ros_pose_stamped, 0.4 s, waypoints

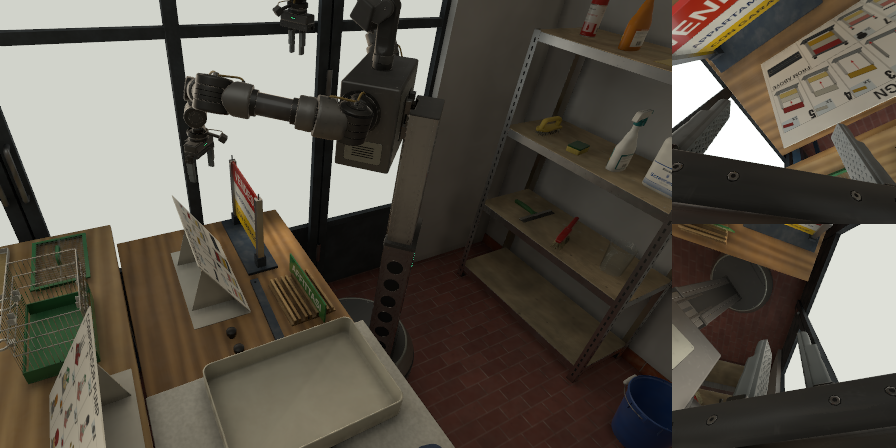R 377 -115 746, 0 0 -100, 97 -26 0, 29. L 597 208 381, 0 0 -100, 0 100 0, 110. Base. Camera -186 1386 1165, 19 -79 -59, -95 -29 7
right_pose: {position: {x: 0.3774, y: -0.1154, z: 0.7463}, orientation: {x: 0.794, y: 0.608, z: 0.000, w: 0.001}}
right_gripper: {position: 0.0295}
left_pose: {position: {x: 0.5970, y: 0.2080, z: 0.3808}, orientation: {x: 0.000, y: -1.000, z: 0.000, w: 0.001}}
left_gripper: {position: 0.1100}
base: {forward: 0.0000, left: 0.0000, turn_left: 0.000}

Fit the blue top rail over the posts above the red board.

right_pose: {position: {x: 0.3769, y: -0.1143, z: 0.7465}, orientation: {x: 0.794, y: 0.608, z: 0.000, w: 0.001}}
left_pose: {position: {x: 0.5818, y: 0.2188, z: 0.3701}, orientation: {x: -0.019, y: -1.000, z: 0.000, w: 0.000}}
base: {forward: -0.0003, left: 0.0000, turn_left: 0.001}
